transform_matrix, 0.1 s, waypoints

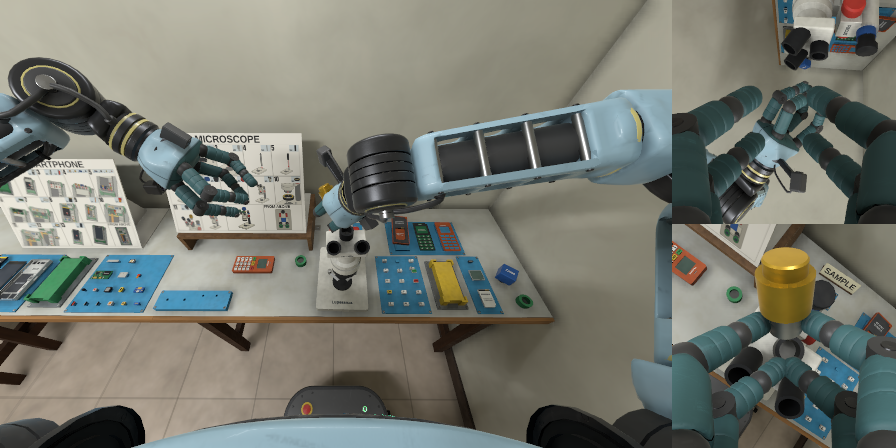R 441 -6 1133, 55 19 -82, 56 -80 19, 17, tips 18 -15 130, 19 18 130, -19 6 130, -19 -5 130. L 407 160 1206, -7 -76 -64, 100 -3 -7, 28, tips 19 22 131, 19 -22 131, -19 -22 131, -19 22 131. Base. Head 0 50. Camera 131 1 1462, 64 0 -77, 0 -100 0
right matrix: 0.619 0.562 0.548 0.441 0.565 -0.804 0.186 -0.006 0.545 0.195 -0.816 1.133; gripper: 0.017; thumb: 0.018 -0.015 0.130; index: 0.019 0.018 0.130; middle: -0.019 0.006 0.130; ring: -0.019 -0.005 0.130
left matrix: -0.035 0.997 -0.074 0.407 0.647 -0.034 -0.762 0.160 -0.762 -0.075 -0.644 1.206; gripper: 0.028; thumb: 0.019 0.022 0.131; index: 0.019 -0.022 0.131; middle: -0.019 -0.022 0.131; ring: -0.019 0.022 0.131
base: 0.000 0.000 0.000
head: -0.001 0.872

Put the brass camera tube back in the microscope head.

right matrix: 0.307 0.721 0.622 0.395 0.851 -0.500 0.160 0.076 0.426 0.480 -0.767 1.149; gripper: 0.002; thumb: 0.018 -0.003 0.125; index: 0.019 -0.003 0.122; middle: -0.019 -0.013 0.119; ring: -0.019 0.015 0.119
left matrix: -0.035 0.997 -0.074 0.408 0.647 -0.034 -0.762 0.161 -0.762 -0.074 -0.643 1.205; thumb: 0.019 0.023 0.131; ring: -0.019 0.023 0.131
head: -0.003 0.871
